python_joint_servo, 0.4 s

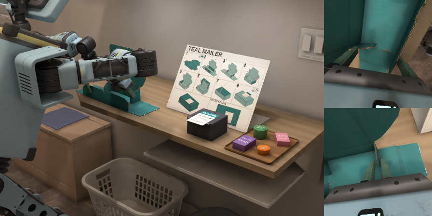R joints 119 31 -106 114 48 -74 94, 548 -108 50, 59 0 -81, 0 -100 0, 18. L joints 108 30 -84 104 70 -88 -17, 528 99 57, 24 -3 -97, -97 0 -24, 110. Torso joints 401. Base. Camera -672 -1470 738, 67 64 -38, 68 -73 -2
right.servo_j([2.080, 0.546, -1.851, 1.996, 0.835, -1.298, 1.633])
right.gripper.move(0.018)
left.servo_j([1.882, 0.517, -1.473, 1.812, 1.215, -1.528, -0.292])
left.gripper.move(0.110)
torso.move(0.401)
base.move(0.000, 0.000, 0.000)

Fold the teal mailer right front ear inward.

right.servo_j([2.122, 0.656, -1.785, 2.091, 1.064, -1.307, 1.541])
right.gripper.move(0.000)
left.servo_j([1.856, 0.497, -1.489, 1.745, 1.247, -1.524, -0.334])
